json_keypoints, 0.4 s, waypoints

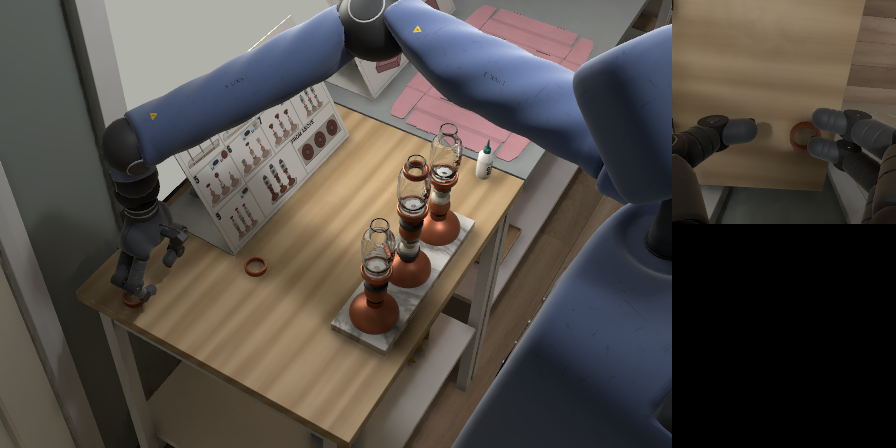R 844 191 58, -2 0 -100, -31 95 0, 49, tips 0 -37 159, 15 35 160, -15 34 160. Base. Camera -178 660 1399, 50 -45 -74, -66 -75 1
{"arm": {"points": [846.0, 191.4, 177.7, 854.6, 158.6, 57.6, 833.3, 223.8, 57.9], "thumb": [0.0, -36.5, 158.6], "index": [15.2, 34.8, 160.5], "middle": [-15.2, 34.4, 160.4]}, "base": [0.0, 0.0, 0.000]}

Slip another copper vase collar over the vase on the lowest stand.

{"arm": {"points": [876.9, 236.5, 148.5, 887.5, 204.1, 28.5, 866.2, 269.4, 28.6], "thumb": [0.0, -36.3, 158.8], "index": [15.2, 35.0, 160.6], "middle": [-15.2, 34.6, 160.0]}, "base": [-0.1, 0.0, 0.000]}
